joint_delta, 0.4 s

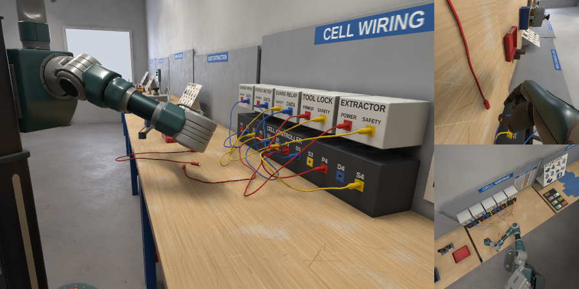R joints 31 64 -51 136 3 -77 12, 491 -247 62, 46 -64 -61, 81 59 0, 10, tips 15 30 124, 15 65 125, 6 44 74, -10 40 66, -21 39 60. Torso joints 615. Base. Camera -490 -848 339, 87 42 -25, 44 -90 1

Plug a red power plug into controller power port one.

R459489485455442552530499t500500500i500499500m500500499r500500500l500500500 B500500500
